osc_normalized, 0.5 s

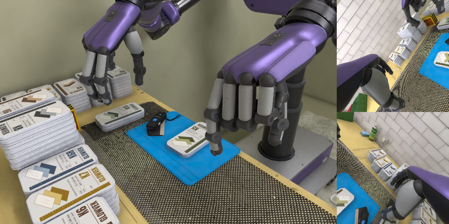R 885 -67 958, -1 -3 -100, 98 21 -2, 115, tips 27 10 218, 41 150 220, 11 151 219, -17 70 116, -37 68 105. L 809 345 952, 21 18 -96, -94 30 -15, 82, tips 27 -6 218, 26 -152 220, 11 -76 130, -17 -70 116, -37 -68 105. Camera 1185 604 1288, -49 -70 -51, -80 60 -6

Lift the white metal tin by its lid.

[-0.016, 0.150, -0.062, 0.023, -0.001, 0.590, -0.24, 0.001, -0.010, 0.001, 0.000, -0.023, -0.001, 0.000, -0.006, 0.000, 0.005, 0.006, -0.002, -0.003, 0.000, -0.005, -0.147, -0.427, -0.108, 0.282, -0.256, -0.426, 0.14, 0.001, -0.025, 0.001, 0.000, 0.003, 0.000, 0.002, 0.000, 0.004, -0.001, 0.001, 0.000, 0.000, 0.000, 0.000]
